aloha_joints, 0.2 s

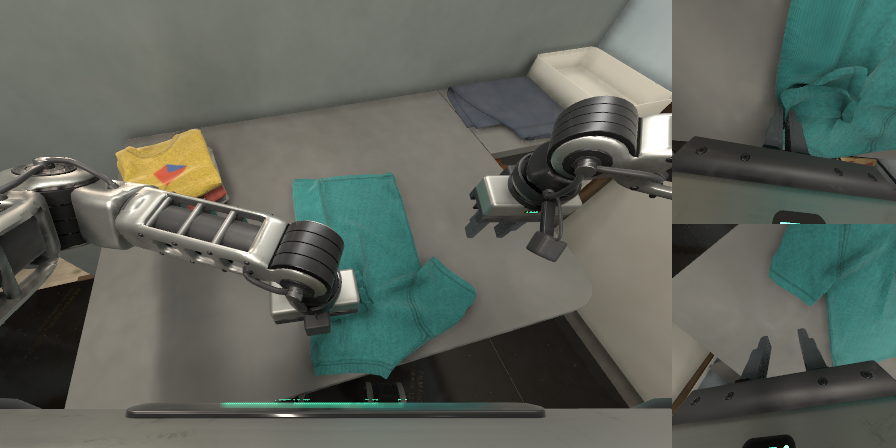R joints 71 68 -84 129 -111 81 -118, 358 -248 892, 14 0 -99, -1 100 0, 39. L joints 62 21 -98 125 -122 92 114, 237 29 819, 0 1 -100, 15 -99 -1, 5. Torso joints 417. Base. Head 0 56. Camera 111 0 1277, 56 0 -83, 0 -100 0
[1.076, 0.362, -1.707, 2.185, -2.126, 1.600, 1.995, 0.05, 1.234, 1.178, -1.474, 2.248, -1.930, 1.422, -2.059, 0.35, 0.417, 0.000, 0.000, 0.000, -0.001, 0.980]

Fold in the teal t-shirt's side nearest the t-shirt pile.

[1.074, 0.353, -1.707, 2.182, -2.127, 1.603, 2.000, 0.00, 1.234, 1.179, -1.474, 2.248, -1.930, 1.422, -2.059, 0.35, 0.417, 0.000, 0.000, 0.000, -0.001, 0.978]
